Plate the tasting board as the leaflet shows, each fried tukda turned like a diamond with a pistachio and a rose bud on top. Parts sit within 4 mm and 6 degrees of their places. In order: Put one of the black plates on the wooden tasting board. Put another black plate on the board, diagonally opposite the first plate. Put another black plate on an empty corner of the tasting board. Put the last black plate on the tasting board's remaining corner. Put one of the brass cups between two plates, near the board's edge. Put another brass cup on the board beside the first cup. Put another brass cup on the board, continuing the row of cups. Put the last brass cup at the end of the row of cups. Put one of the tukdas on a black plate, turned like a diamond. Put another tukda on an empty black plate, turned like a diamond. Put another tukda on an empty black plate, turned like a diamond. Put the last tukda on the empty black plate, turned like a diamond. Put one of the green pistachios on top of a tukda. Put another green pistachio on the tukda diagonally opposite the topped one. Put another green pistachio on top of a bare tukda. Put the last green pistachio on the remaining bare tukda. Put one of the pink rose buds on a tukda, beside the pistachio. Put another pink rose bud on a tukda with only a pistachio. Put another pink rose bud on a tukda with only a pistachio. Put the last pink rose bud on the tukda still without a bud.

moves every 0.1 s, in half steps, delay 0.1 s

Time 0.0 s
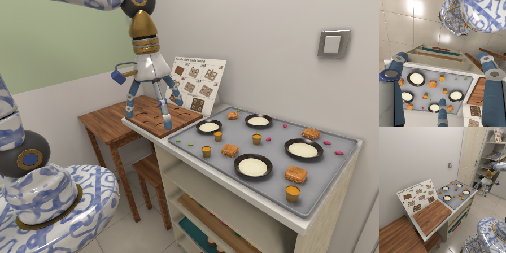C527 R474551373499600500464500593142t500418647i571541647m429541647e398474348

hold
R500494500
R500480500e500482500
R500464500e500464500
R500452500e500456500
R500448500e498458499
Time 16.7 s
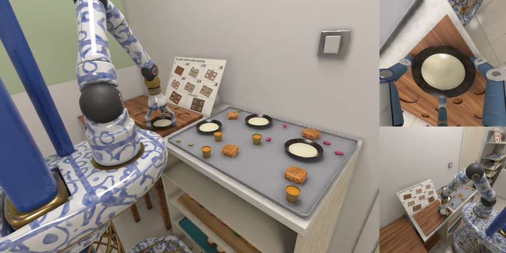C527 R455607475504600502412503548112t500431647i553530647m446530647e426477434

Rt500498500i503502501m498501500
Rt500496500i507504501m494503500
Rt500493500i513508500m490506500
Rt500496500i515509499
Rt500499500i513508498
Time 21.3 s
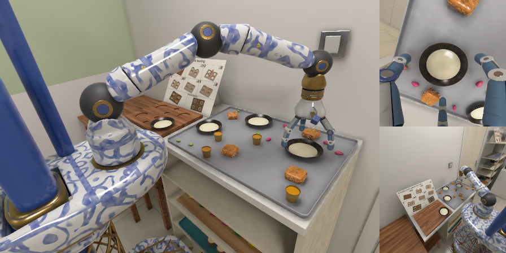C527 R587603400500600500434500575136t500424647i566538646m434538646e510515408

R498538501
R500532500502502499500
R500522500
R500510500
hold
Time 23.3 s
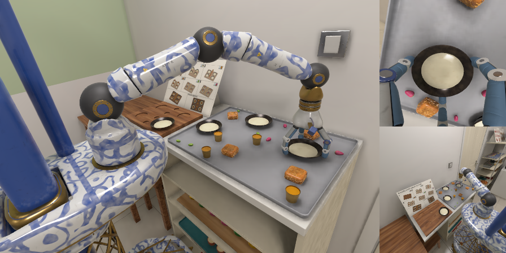C527 R587610401501600500435500576113t500432647i556532646m447530647e511518408

Rm512494501
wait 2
R500488500
R498476501
R487462510
R475454523i487490501
R452452548e458442541
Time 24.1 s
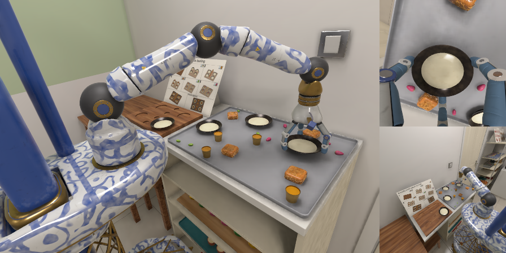C527 R585603403501600500435500576113t500432647i556532646m447530647e508511409

R428458570e441432554
R410470586500498503500e430434560
R406482590e428442554
R406492590e430452550
R404498591e429460546
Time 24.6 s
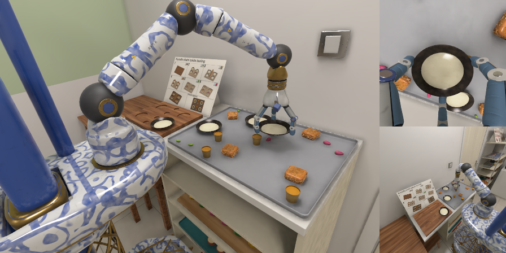C527 R563597424501600501434500575113t500432647i556532646m447530647e491495423

R402498593e430466543
R406498590e430470537
R406498590e432474533
R406498590e434480532
R404498591e434484529
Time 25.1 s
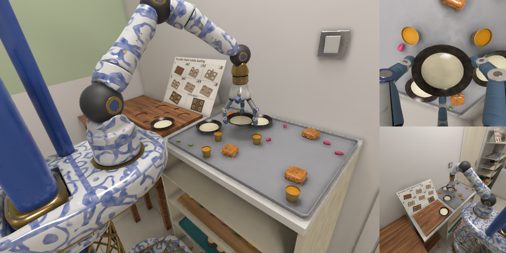C527 R538596448501600500434501575113t500432647i556532646m447530647e471487433

R406498590e434488527
R404500589e436492525
R404498589e437496524
R406498590501500502500e440500524
R404498591e442504523
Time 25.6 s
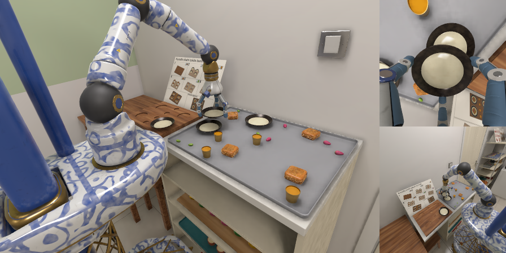C527 R512596472501600500434500575113t500432647i556532646m447530647e454485440

R406498590e445508523
R406498587e445512523
R406498587e447516524
R406500590501500502500e450522524
R404498591e453526524
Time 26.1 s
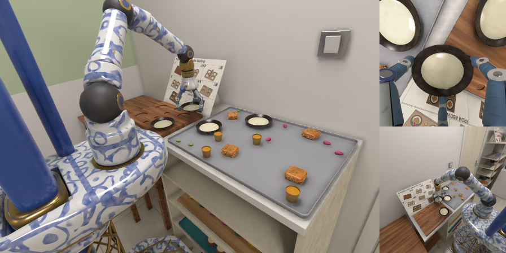C527 R487596495501600500434500575113t500432647i556532646m447530647e439489447

R406498590e453530524
R406498587
R404498589
R406500587
R407504589
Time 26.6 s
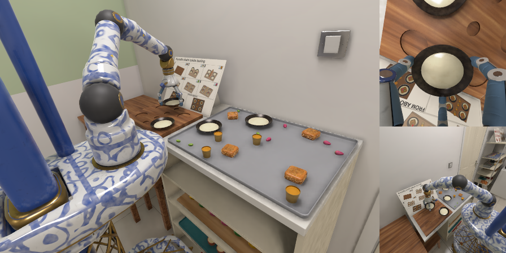C527 R462596519501600500434501575113t500432647i556532646m447530647e428499454

R415512580501500502500e473562534
R428518570
R447522549t501510501i487490501m510495500
R470524529
R487514513
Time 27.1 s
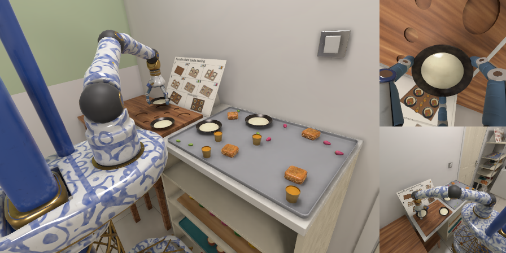C527 R445601535500600500434501576113t500432647i556531646m447530647e424513461

R498504504
hold
hold
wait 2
R502498499
hold
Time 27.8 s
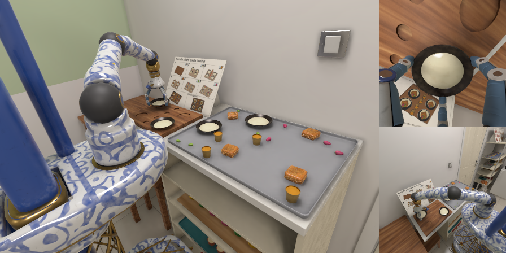C527 R445602536500600500434500575113t500432647i556531646m447530647e424514461

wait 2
R501508502
R504518505
R504522505
R501516502
R502512499t501510501m509494500
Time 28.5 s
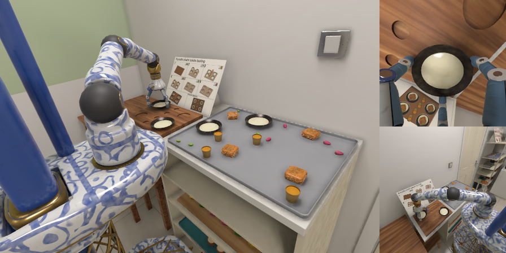C527 R445606536500600500434500575113t500432647i556531646m447530647e425516462

R500508500
R500504500
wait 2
R500500500t501505501i493495501m504498500
R500500500499500498500t500501500i500500501m501500500
Rt500499500i501500500m499500500
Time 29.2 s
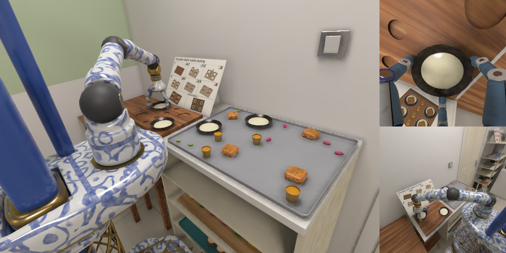C527 R445607536500600500434500575114t500431647i556531646m446530646e425517462

Rt500498500i501501500m499501500
Rt500498500i501501500m498501500
Rt500498500i502501500m498501500
Rt500494500i507504500m491505500
Rt500496500m491506500
hold
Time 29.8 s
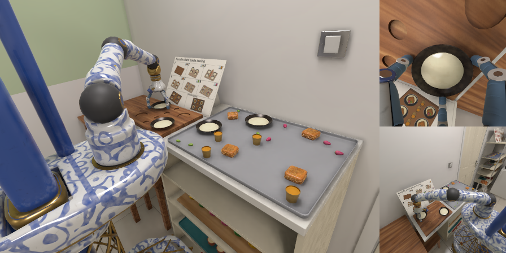C527 R445607536501600500434501575127t500425646i562535647m440534647e424517462

Rt500501500i501501500
hold
hold
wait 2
R502486499t500499500i501501500m498501500
R502472496
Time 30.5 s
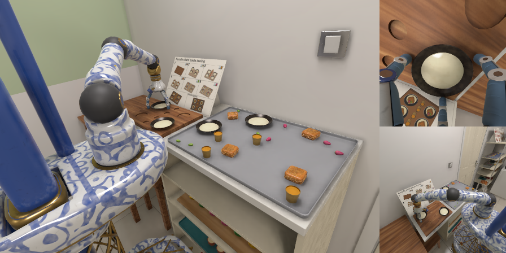C527 R445606536501600500434501575134t500425646i565537646m435537646e425517462

R509460483
R521456463500498500500
R540462435500496500500e494426464
R559472410500496500500e501418456
R570480399500494500500e511424456
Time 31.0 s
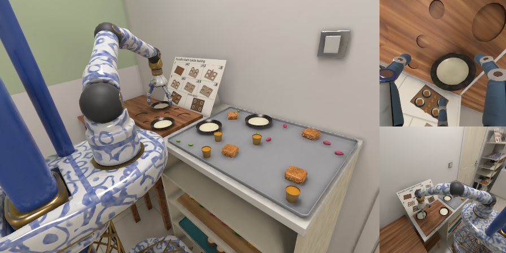C527 R453597524501600501433500574136t500424646i566538646m434538646e424501455

R576488396497492500500
R577494398497492500500
R581498400497492500500
R587500403497492500500e540464471
R592500407497490500500e544472475
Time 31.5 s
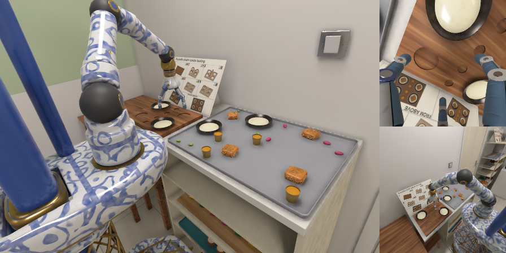C527 R474595497500600501427499569136t500424646i566538646m434538646e433486444

R594500413499490498500e550478476
R599500416499490498500e557484478
R602500422499490498500e560492483
R604500428499490498500e561498487
R609500434499490498500e567506491
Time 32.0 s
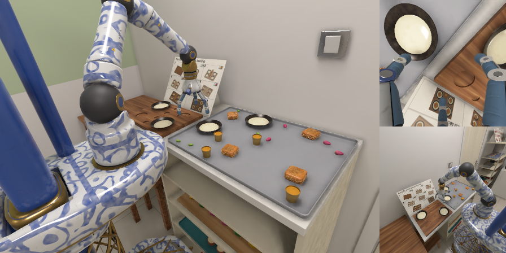C527 R500595476500600501421500561136t500424646i566538646m434538646e448482438

R614500441499490498500e571514493
R617500451500490500500e573522496
R619500457500490500500
R624498466499490498500
R625500475499492498500
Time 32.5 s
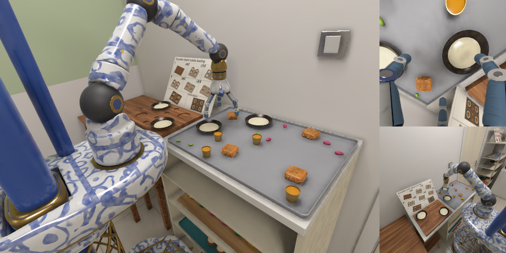C527 R532596463499600500416499553136t500424646i566538646m434538646e469488437

R626502485500494497500
R623506492502494499500
R612512500502494499500e579580496
R599520506
R567524511
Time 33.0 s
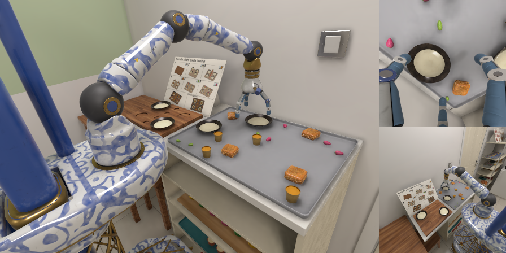C527 R562598461499600500413499549136t500424646i566538646m434538646e491508435

R539524507
R519516505
hold
R500500503502498499500
R498498501
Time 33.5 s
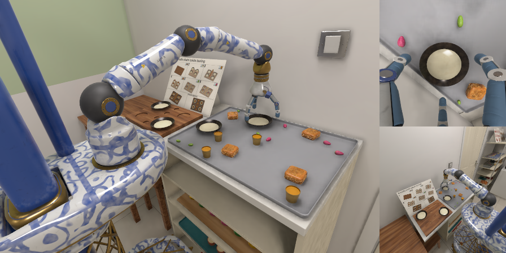C527 R568602462499600500412499548136t500424646i566538646m434538646e495515434

hold
R500500500
R496510498499502498500
R493520495
R496528498
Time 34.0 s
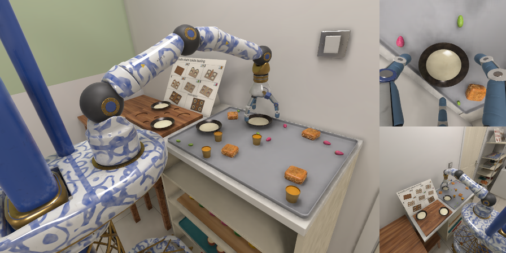C527 R567604462500600500413500549136t500424646i566538646m434538646e495515435

R497532500
R500528500
R500520500
R500510500
hold
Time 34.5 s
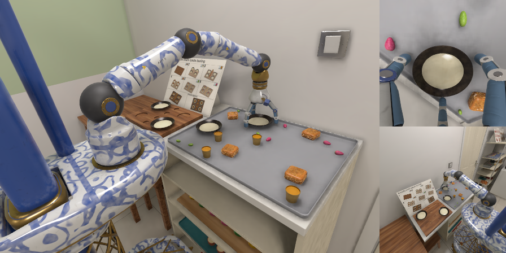C527 R567610462500600500413500549136t500424646i566538646m434538646e496518435

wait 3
Rt500506500i495497500m505497500
hold
Ri495498500m505497500
Rt500502500i496498500m504498500
Ri496498500m504498500
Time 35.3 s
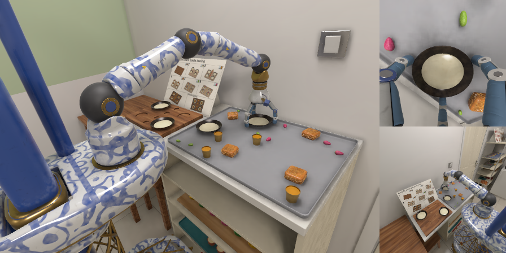C527 R567610462500600500413500549122t500431646i559534647m440534647e496517435

Rt500502500i496497500m505497500
Rt500503500i496497500m505497500
Rt500504500i499500500m505497500
Rt500499500i498499500m501499500
Rt500503501i493496501m506497501
Rt500507501i488493501m510494501
Rt500510501i486492501m513493501
hold
Ri488493501
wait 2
R500488500m512493501
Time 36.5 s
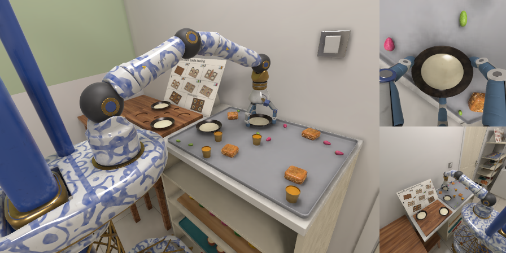C527 R567610462500600500413500549113t500433647i555532646m445531647e496517435

R500474500
R496456501
R485440504500502500500
R463418514500504500500e458442508
R440408524500508500500e439428513
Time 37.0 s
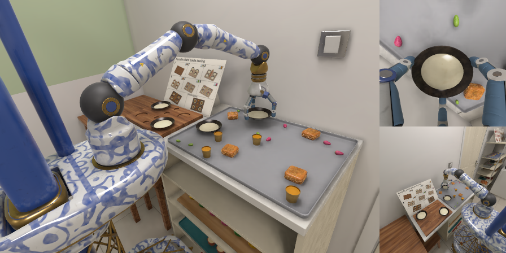C527 R563597463501600500413500550113t500433647i555532647m445531647e491508435

R418412532500510500500e426422513
R402424537498510501500e417426512
R390440544500512503500e413436510
R383454549500512503500
R380468549498514501500
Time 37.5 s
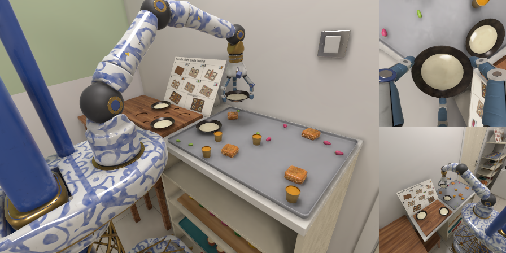C527 R538579474501600501419500559113t500433647i555532647m445531647e469490438

R378480548498514501500
R376492550500514503500
R376504550500514503500e424480507
R380518549498514501500e429490513
R382530548498512501500e437498514
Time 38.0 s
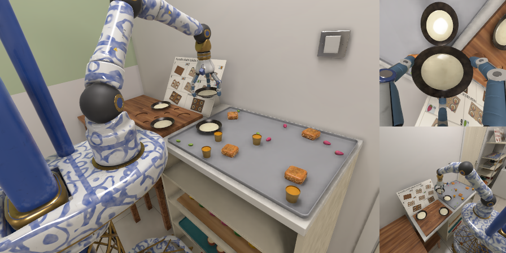C527 R506578486501600500427501569113t500433647i555532647m445531647e448482439

R388548545500510503500e445508518
R398562542500510503500
R416576533501508502500
R440578524500506500500
R467566513500504500500
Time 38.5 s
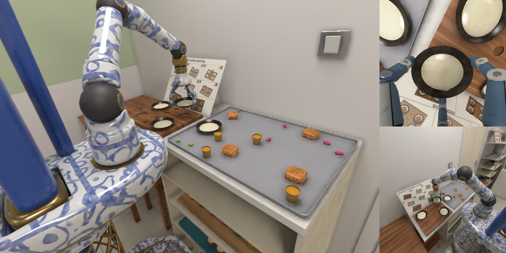C527 R482596496501600500433501575113t500433647i555532647m446531647e437487445

R485548507501502502500i489492501m511493501
R496526501
hold
hold
hold
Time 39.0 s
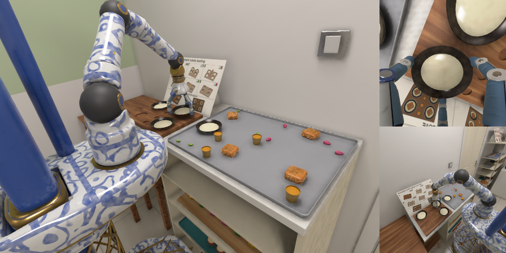C527 R480602497500600500434500575112t500433647i555531647m446531647e437490448

R499508498
R499516498e495510509
R499518498e495512509
R499516498
R499512498
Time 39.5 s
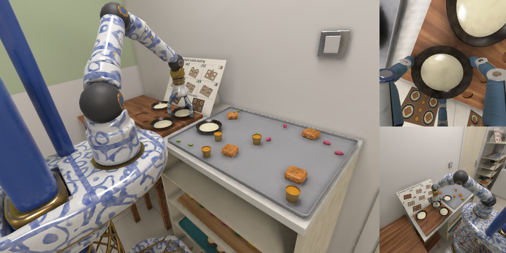C527 R479606497500600500434500575112t500433647i555531647m447530647e437492449

R500506500
R500502500t500510501i490491501m509493500
hold
hold
Rt500505501i495496501m504497501
